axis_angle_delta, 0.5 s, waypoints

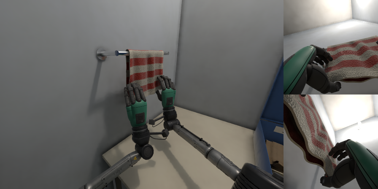R 775 -30 316, 83 36 43, -39 -18 90, 60, tips 15 8 125, 21 82 125, 4 84 126, -13 83 122, -28 73 109. L 635 77 313, 82 40 42, 38 18 -91, 60, tips 15 -9 124, 21 -83 125, 4 -84 126, -13 -87 122, -27 -83 109. Base. Head 5 5. Camera 216 8 459, 94 9 -34, 8 -100 -2

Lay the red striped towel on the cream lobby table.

right position: 0.0 0.1 -0.3; rotation: -0.58 0.31 0.75 0.8; gripper: 4.1; thumb: 0.0 0.9 0.0; index: 0.0 -1.0 0.0; middle: 0.0 -1.1 0.0; ring: 0.0 -1.0 0.0; little: 0.0 -1.0 0.0
left position: 0.0 0.0 -0.4; rotation: 0.06 1.00 -0.04 0.8; gripper: 4.3; thumb: 0.0 -0.8 0.0; index: 0.0 1.0 0.0; middle: 0.0 1.1 0.0; ring: 0.0 0.9 0.0; little: 0.0 0.8 0.0
base: 0.0 0.0 0.0
